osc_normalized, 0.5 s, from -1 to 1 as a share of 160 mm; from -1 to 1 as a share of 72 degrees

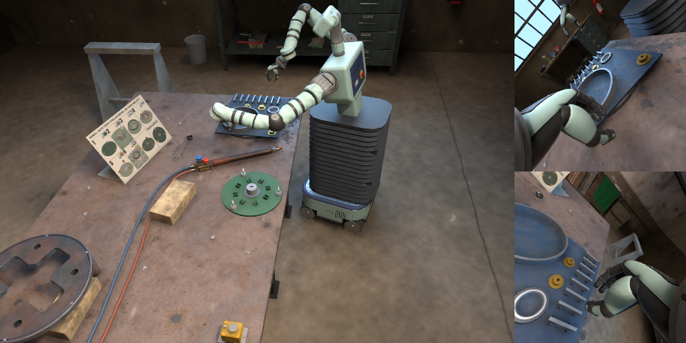R 455 30 203, 0 0 -100, 100 0 0, 26, tips 13 20 105, 18 58 105, 4 58 106. L 502 468 123, -1 -1 -100, -16 99 -1, 26, tips 13 -20 104, 18 -59 105, 4 -59 105. Base. Camera -459 1918 1361, 37 -65 -67, -90 -44 -7

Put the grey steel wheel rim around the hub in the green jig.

[0.000, 0.000, 0.000, 0.000, 0.000, 0.000, 0.36, 0.000, 0.000, 0.000, 0.000, 0.000, 0.000, 0.000, 0.000, 0.000, 0.391, -0.437, 0.021, 0.005, -0.002, -0.206, 0.36, 0.000, 0.000, 0.000, 0.000, 0.000, 0.000, 0.000, 0.000, 0.000, 0.000, 0.000, 0.000]
